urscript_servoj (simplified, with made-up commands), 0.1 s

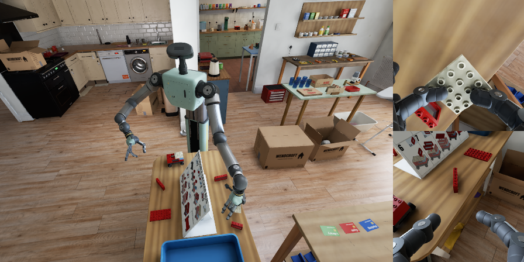R joints 28 47 -36 104 -54 0 134, 543 -95 970, 27 78 -56, 95 -32 2, 47, tips 0 -33 144, 23 102 129, 0 31 146, -23 102 129. L joints 32 26 36 56 -6 -94 -63, 531 647 858, 3 2 -100, -90 43 -2, 25, tips 0 23 129, 23 -82 143, 0 -20 131, -23 -86 142. Torso joints 817. Base. Camera 1130 754 1883, -68 -41 -61, -50 86 -3
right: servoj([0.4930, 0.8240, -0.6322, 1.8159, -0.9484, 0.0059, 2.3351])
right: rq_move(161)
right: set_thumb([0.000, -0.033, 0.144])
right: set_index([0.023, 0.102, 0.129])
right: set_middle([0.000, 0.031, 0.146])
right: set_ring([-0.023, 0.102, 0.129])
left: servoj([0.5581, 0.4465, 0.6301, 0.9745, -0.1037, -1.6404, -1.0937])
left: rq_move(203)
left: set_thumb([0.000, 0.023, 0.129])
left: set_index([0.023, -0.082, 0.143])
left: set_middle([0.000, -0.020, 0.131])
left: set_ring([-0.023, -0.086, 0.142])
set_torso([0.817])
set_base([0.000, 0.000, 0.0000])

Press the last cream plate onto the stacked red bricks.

right: rq_move(160)
right: set_index([0.023, 0.103, 0.130])
right: set_ring([-0.023, 0.103, 0.130])
left: servoj([0.5605, 0.4473, 0.6291, 0.9734, -0.1041, -1.6433, -1.0934])
left: rq_move(233)
left: set_thumb([0.000, 0.020, 0.127])
left: set_middle([0.000, -0.015, 0.128])
left: set_ring([-0.023, -0.091, 0.138])
set_base([0.000, 0.000, 0.0003])
